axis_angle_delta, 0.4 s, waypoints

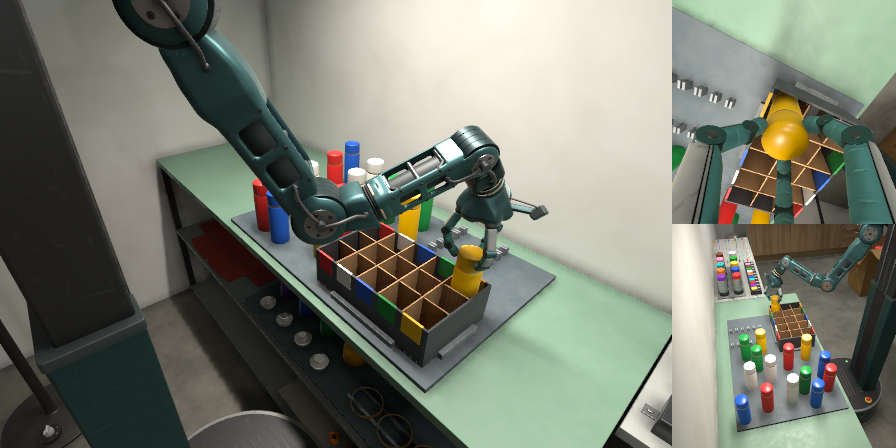R 507 -213 185, 0 1 -100, -100 8 0, 47, tips 0 -31 152, 28 16 152, -28 16 152. Base. Camera -94 -522 632, 54 66 -52, 78 -63 0

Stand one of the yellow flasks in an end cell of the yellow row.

position: 0.0 0.0 -1.6; rotation: -0.57 -0.82 0.00 0.3; gripper: 3.2; thumb: 0.0 1.4 -0.5; index: -1.7 -1.0 -0.6; middle: 1.7 -1.0 -0.7
base: 0.0 0.0 0.0
